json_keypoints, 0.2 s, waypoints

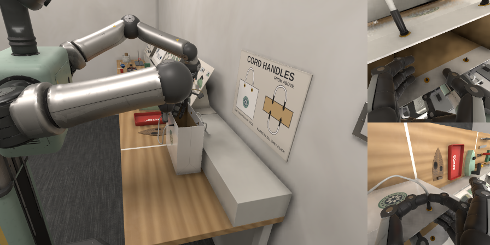R 486 198 208, 0 58 -82, 4 82 58, 0, tips 0 -10 130, 23 84 142, 0 6 132, -23 88 140. L 545 184 214, -38 -29 -88, -30 -86 41, 56, tips 0 38 145, 23 -36 146, 0 -36 147, -23 -35 147. Base. Camera 299 -759 659, 26 86 -45, 96 -27 4
{"right": {"points": [485.9, 128.8, 306.0, 485.2, 189.7, 202.1, 486.0, 206.1, 213.6], "thumb": [0.0, -10.1, 129.7], "index": [23.0, 83.7, 142.2], "middle": [0.0, 5.6, 131.6], "ring": [-23.0, 88.5, 140.1]}, "left": {"points": [590.5, 219.1, 319.7, 533.5, 151.5, 230.1, 556.0, 216.9, 198.7], "thumb": [0.0, 37.8, 144.9], "index": [23.0, -36.3, 146.3], "middle": [0.0, -35.9, 146.6], "ring": [-23.0, -35.4, 146.6]}, "base": [0.0, 0.0, 0.000]}

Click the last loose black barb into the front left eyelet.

{"right": {"points": [486.5, 128.7, 306.2, 485.3, 189.9, 202.5, 486.1, 206.2, 214.0], "thumb": [0.0, -0.4, 122.9], "index": [23.0, 79.4, 144.2], "middle": [0.0, -11.2, 120.8], "ring": [-23.0, 86.3, 141.6]}, "left": {"points": [586.4, 218.8, 319.8, 529.3, 150.7, 230.5, 552.2, 217.1, 198.5], "thumb": [0.0, 38.1, 144.7], "index": [23.0, -36.4, 146.2], "middle": [0.0, -35.7, 146.9]}, "base": [0.5, 0.4, 0.000]}
